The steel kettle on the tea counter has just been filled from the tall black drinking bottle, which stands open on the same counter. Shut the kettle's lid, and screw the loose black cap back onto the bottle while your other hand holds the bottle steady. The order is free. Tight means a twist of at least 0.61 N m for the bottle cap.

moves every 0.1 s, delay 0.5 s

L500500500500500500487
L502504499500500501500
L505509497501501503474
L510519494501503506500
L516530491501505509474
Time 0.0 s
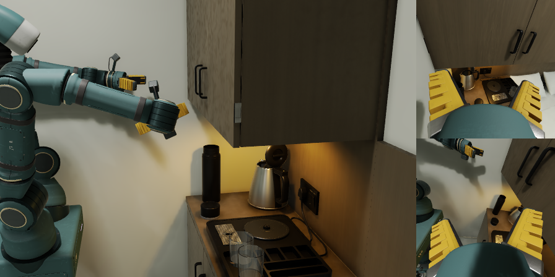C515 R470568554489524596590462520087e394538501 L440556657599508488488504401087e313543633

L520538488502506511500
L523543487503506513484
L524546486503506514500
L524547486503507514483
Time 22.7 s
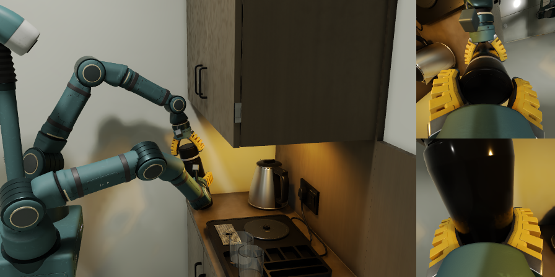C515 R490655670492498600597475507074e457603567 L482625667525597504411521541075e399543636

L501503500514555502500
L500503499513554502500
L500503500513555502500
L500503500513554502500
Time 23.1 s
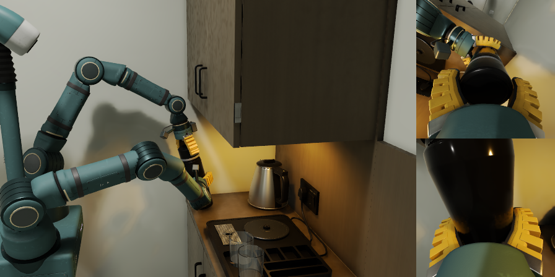C515 R490655670492498600597475507074e457603567 L482625667525597504469504595075e397543642

L500503500514555502500
L500503500514554502500
L500503500513555502500
L501503500513554502500
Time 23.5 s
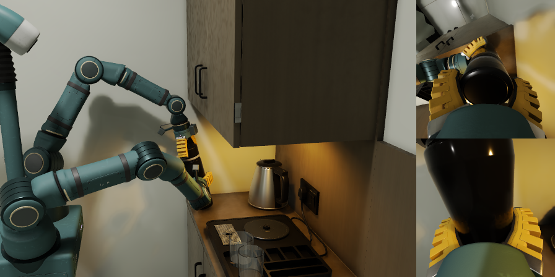C515 R490655670492498600597475507073e457603567 L482625667524597504547485587075e395544647

L501503500514555502500
L500503500514555502500
L500503500513554502500
L500503500512551502500
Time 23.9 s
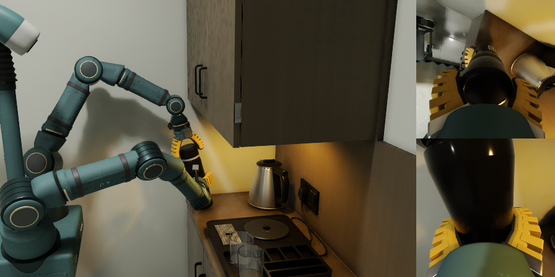C515 R490655670492498600597475507073e457603567 L482626667525597504594475523075e394545652

L500503500508532501500
Le501500499
hold
hold
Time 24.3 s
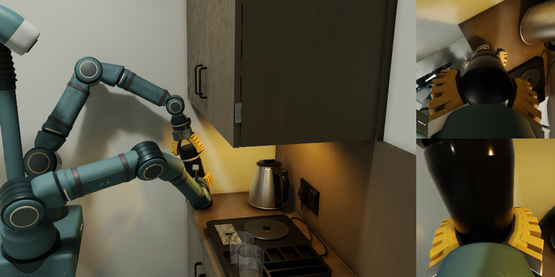C515 R490655670492498600597475507073e457603567 L482626667525597504580482443075e393546656

L500501500
L500499500500501500510
hold
hold
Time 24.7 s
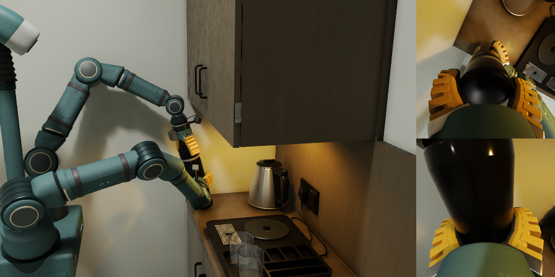C515 R490655670492498600596475507073e457603567 L482626667525597504553490416075e393547656

L499499500
L499499501499496500500
L500500500495479499500
L501500500490462498500
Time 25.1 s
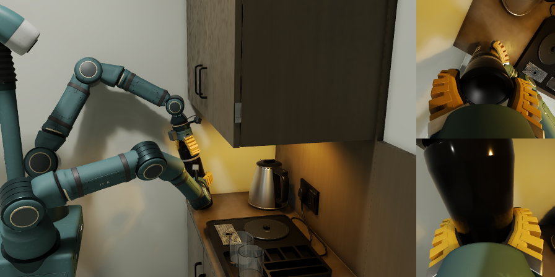C515 R490655670492498600597475507073e457603567 L482626667524597504553490416075e393547656

L500500499488453498500
L500500500488452499500
L500500500487452498500
L500500500488452498500
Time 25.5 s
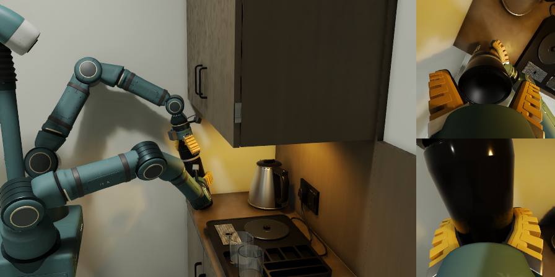C515 R490655671492498600597475507073e457603567 L482625667524597504558489419087e393546656

L499500500488452499500
L500500500487451498500
L500500500487451498500
L500500500488452499500e504498488
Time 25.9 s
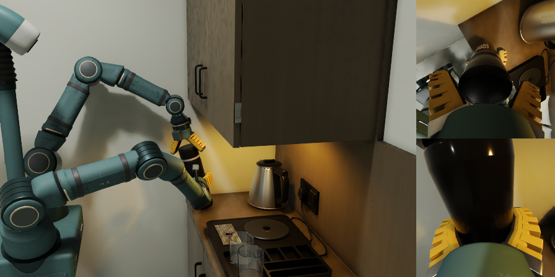C515 R490655671492498600597475507073e457603567 L482625667525597504595477477087e393545653

L500500500488451499500
L501500500488452498500
L500500501488452498500
L500500500488452498500
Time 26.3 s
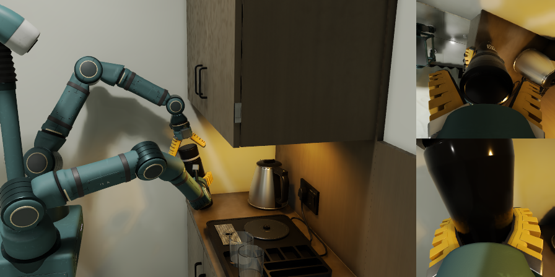C515 R490655671492498600597475507073e457603567 L482625667525597504584477550087e394544650

L500501499488453498500
L500501500488455498500
L500501500492472499500
L500500500497490500500
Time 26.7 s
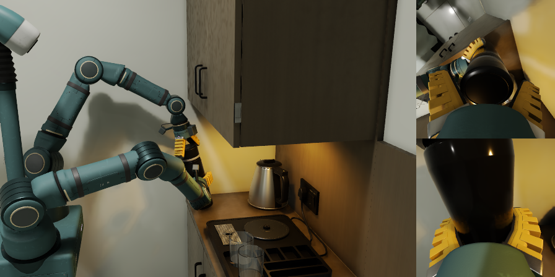C515 R490655671492498600597475507073e457603567 L482625667525597504527489596087e396544645

hold
L500500500500500500460
L500500500500500500460
L500500500500500500460
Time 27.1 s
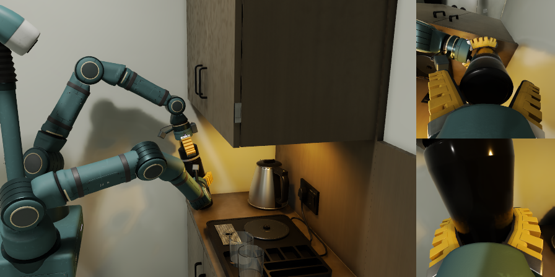C515 R490655671492498600597475507073e457603567 L482626667525597504462506592087e397543641

hold
hold
L500500500500501500490
L500500500501504500490
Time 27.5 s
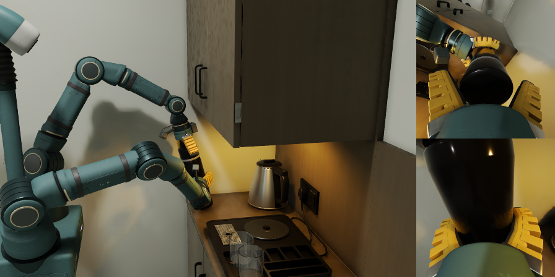C515 R490655671492498600597475507073e457603567 L482626667525597503458507590087e397543641

L500501500505519501490
L501502500510537501500
L501502500511545501500
L501503500512547502500e499502508
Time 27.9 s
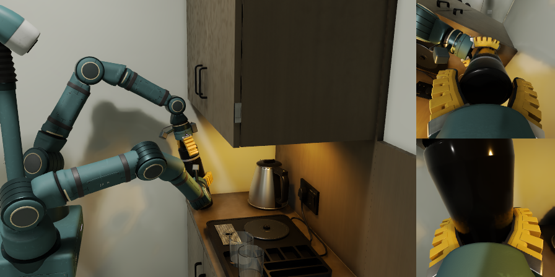C515 R490655671492498600597475507073e457603567 L482626667525597504458507591076e397543641

L501504500512547502500
L501504499512547502500
L501505500512547501500
L501506500512547501500
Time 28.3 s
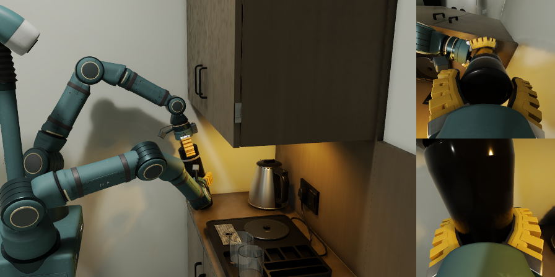C515 R490655670492498600597475507073e457603567 L482626667525597504494498600075e396544645

L501506500512546502500
L502507500512547502500
L502508501512547502500
L501509501511545502500
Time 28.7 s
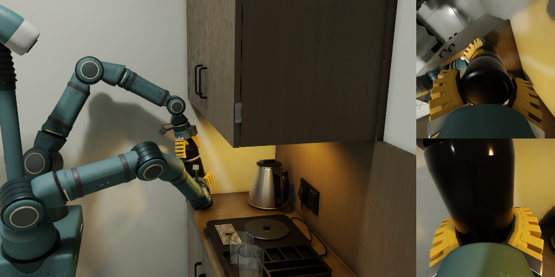C515 R490655670492498600597475507073e457603567 L483626667525597504560482578075e395545648

R500500502 L502511500509535501500
R500500503 L503512500506525501500
R500500505 L503514500505519501500
R500500506 L503515501505518501500
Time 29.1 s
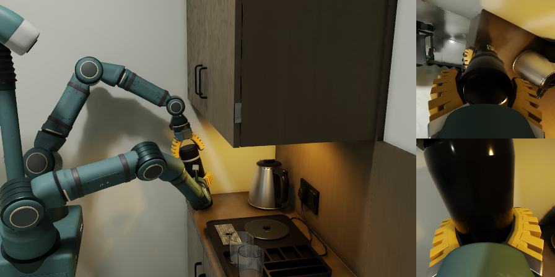C515 R490655670492498600597475507073e457603567 L483626667525597504595475518075e394546652

R500499507 L502515500505518501500
L502515500504518501500
L503515499504519501500e505503500
R499500506 L502515499504518501500
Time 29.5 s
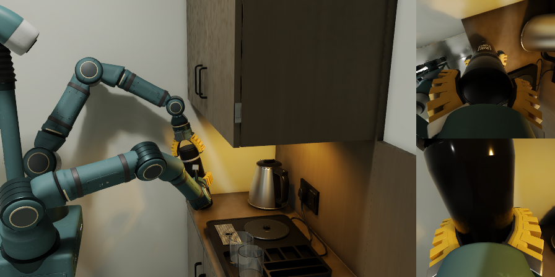C515 R490655670492498600597475507073e457604568 L483626667525597504593477469074e394547655

L502515499503512501500
hold
hold
hold
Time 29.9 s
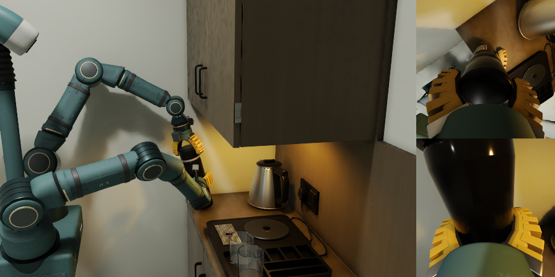C515 R490655671493498600596475506073e457604568 L483627667525597504581481445074e394547656

R500499503 L501507499
R500499501 L500501500500501500510
R500500501 L500500500
R500500500
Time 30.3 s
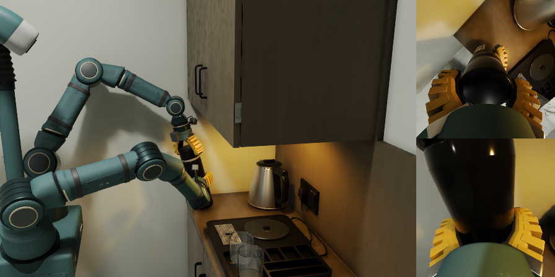C515 R490655671494498600597474506073e457604568 L483627667525597504575483436074e394547656

hold
L500500501
L499495501
L496489500
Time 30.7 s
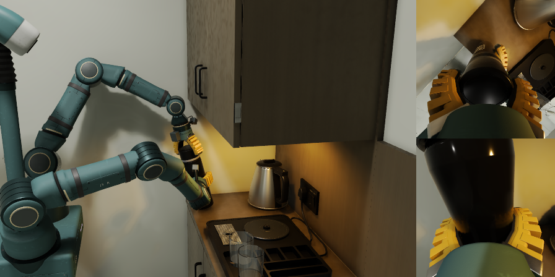C515 R490655671493498600596475507072e457603567 L483626668524597504575484436075e393547655

L491481498
R500500500 L485477497
R501499502500501500500 L474481495
R503497505500502501500 L464488493
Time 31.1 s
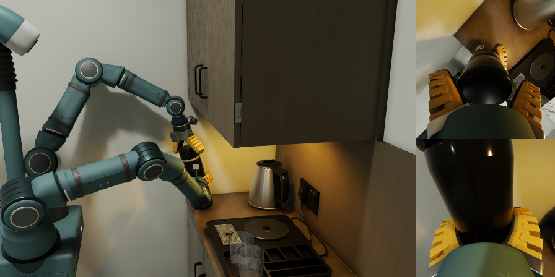C515 R490655671492498600597475507072e457603567 L483626668525597504574483435087e393547656

R508497511500506504500 L456494491
R513497517500510507500 L456498491
R517499522500513508500 L466500493
R520501525500514509500 L478501496
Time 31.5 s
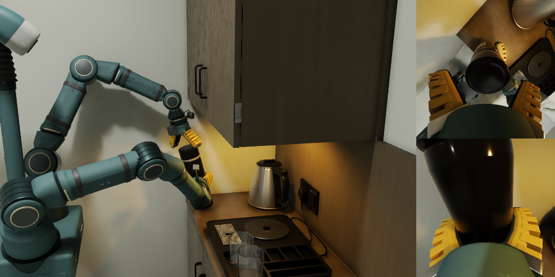C515 R490655671492498600597475507072e457604568 L478618667525597504574483435087e384543655

R521501526500515510500 L490501498500500501500
R519501525500515509500
R516502521500513508500
R512503516500510506500
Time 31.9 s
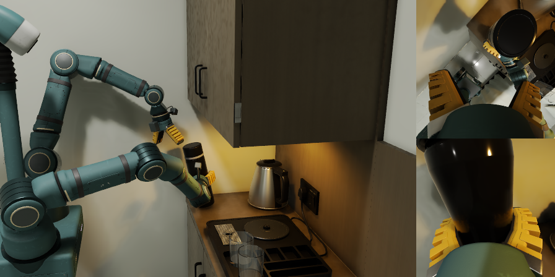C515 R494654677503498600598482497072e456607571 L460616663526597504574483435087e368538653

R508502509500506503500
R503501503
R501501500
R500500500500500501500
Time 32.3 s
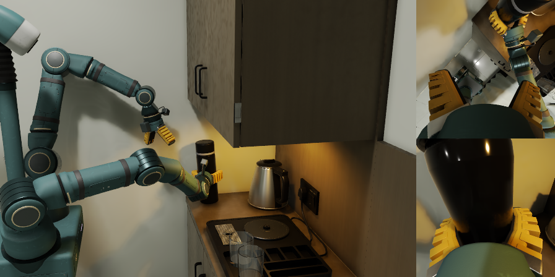C515 R503655688524500597597496476072e453614579 L456616662525597504574484435087e365538653

hold
R500500500500500500500
R500501500500500500510
hold
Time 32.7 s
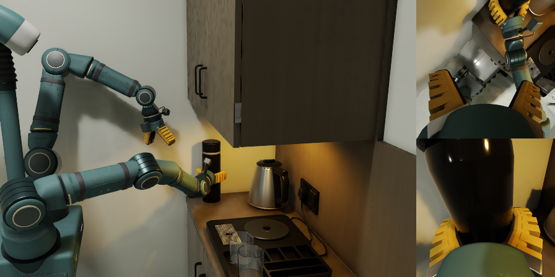C515 R505656691530501595595500470072e452616581 L456616662525597504574484435087e365538653

hold
hold
R500500500
hold
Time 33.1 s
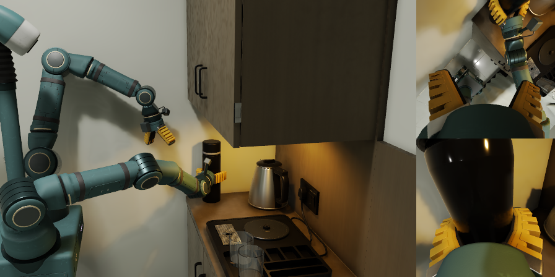C515 R505656691530501595595500469072e452616581 L456616662525597504574484435087e365538653

R499500499
R498500495
R497500490
R494499481e507483487
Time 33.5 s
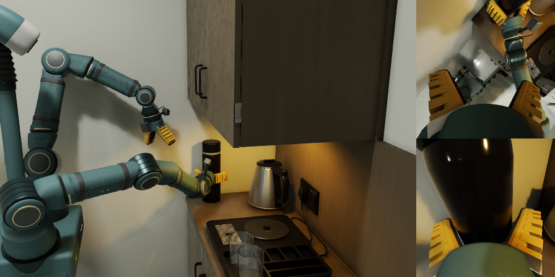C515 R506657691531501595595501469087e452616581 L456616662525597504574484435087e365538653

R492499473
R489497466
R487496462
R487494460
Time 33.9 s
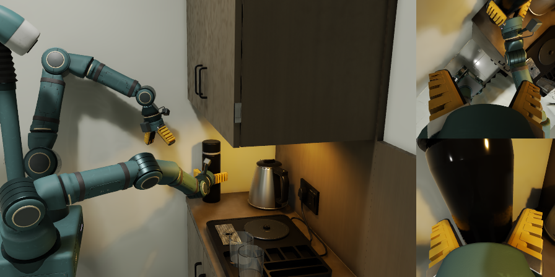C515 R505656690531501595595500469087e453614579 L456616662525597504574484435087e365538653

R488493461
R491493471
R494495481
R497498492
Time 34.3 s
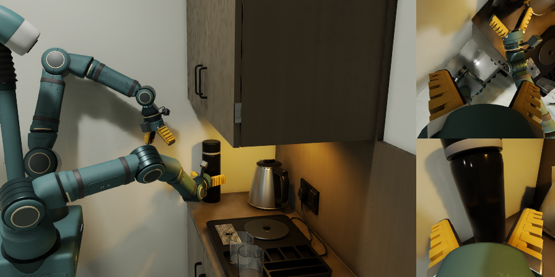C515 R501656677531501595595501469087e456603568 L456616662525597504574484435087e365538653

hold
R500500500
hold
hold
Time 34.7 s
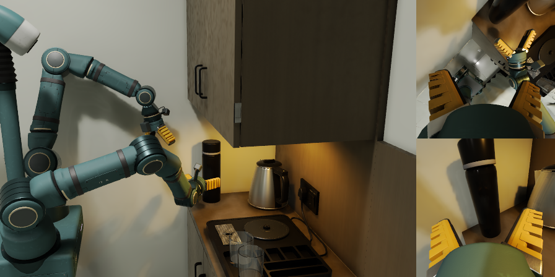C515 R496653663531501595595501469087e458595558 L456616662525597504574484435087e365538653

hold
hold
hold
hold
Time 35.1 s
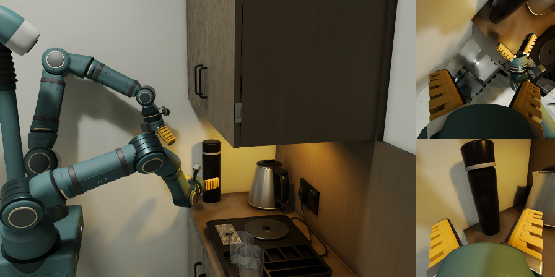C515 R496652661531501595595501469087e458594557 L456616662525597504574484435087e365538653

hold
hold
hold
hold
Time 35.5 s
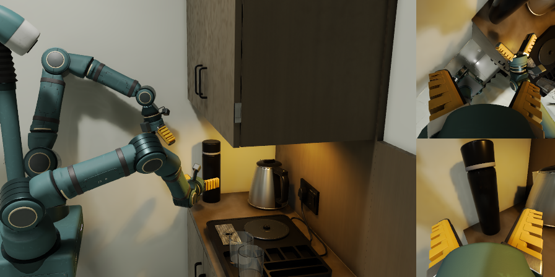C515 R496652661531501595595501469087e458594557 L456616662525597504574484435087e365538653

hold
hold
hold
hold
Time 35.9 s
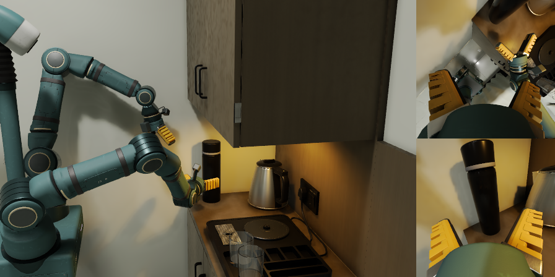C515 R496652661531501595595501469087e458594557 L456616662525597504574484435087e365538653

done
